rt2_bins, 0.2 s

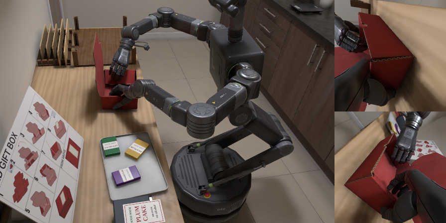R 567 -106 44, 40 9 -91, 4 99 12, 40, tips 15 20 124, 21 76 125, 4 74 125, -12 72 121, -28 74 109. L 581 99 19, 68 4 -74, 1 100 7, 6, tips 13 -38 124, 20 -60 124, 4 -58 125, -13 -58 122, -28 -61 109. Base. Camera 558 1152 853, -16 -76 -63, -99 14 7

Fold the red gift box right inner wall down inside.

0 131 128 121 112 104 127 190 128 127 128 128 129 128 128 128 128 128 128 128 128 128 128 128 128 128 128 128 128 255 128 128 128 128 128 128 128 128 128 128 128 128 128 128 128 128 128 128
